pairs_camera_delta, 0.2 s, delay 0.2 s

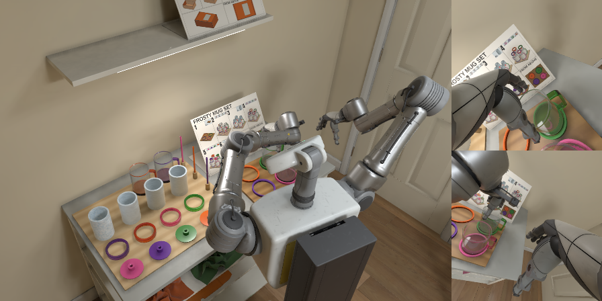R 463 -71 1721, -1 77 64, -42 -58 69, 104, tips 9 -10 133, 25 112 135, 7 113 135, -11 113 131. L 228 -39 1856, -1 75 66, 54 56 -63, 99, tips 9 7 134, 25 -109 135, 7 -109 135, -11 -43 70. Base. Camera 1320, 1 -76 -64

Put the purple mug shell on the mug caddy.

R: position x=+0 y=+0 z=+0 | L: position x=-58 y=-26 z=-36 rotation rx=-0.3 ry=-1.6 rz=-1.6 grip=+4 thumb thumb_x=+0 thumb_y=+4 thumb_z=-1 index index_x=+0 index_y=-3 index_z=+0 middle middle_x=+0 middle_y=-4 middle_z=+0 ring ring_x=+0 ring_y=+0 ring_z=+2 | base forward=+0 left=+0 turn_left=+0.0
